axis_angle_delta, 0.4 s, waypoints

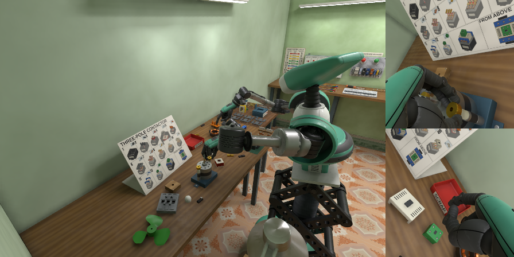R 493 -168 998, 0 -1 -100, 94 34 0, 0, tips 33 78 94, 29 110 121, 5 40 64, -10 37 58, -22 37 55. L 488 131 917, 4 16 -99, -82 -55 -13, 15, tips 16 -30 124, 25 -59 126, 6 -62 126, -10 -43 56, -22 -42 51. Base. Camera 112 1028 1578, 42 -79 -44, -89 -45 -4

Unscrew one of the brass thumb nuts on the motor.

right position: 0.0 0.1 0.1; rotation: 0.49 -0.79 0.37 0.1; thumb: 0.0 0.0 0.0; index: 0.0 0.0 0.0; middle: 0.0 0.0 0.0; ring: 0.0 0.0 0.0; little: 0.0 0.0 0.0
left position: -0.3 0.1 -0.2; rotation: -0.03 -0.17 0.99 52.4; gripper: 0.1; thumb: 0.2 -1.4 -0.4; index: -0.3 1.1 -0.4; middle: -0.1 1.3 -0.6; ring: 0.0 0.1 0.0; little: 0.0 0.0 0.0
base: 0.0 0.0 0.0
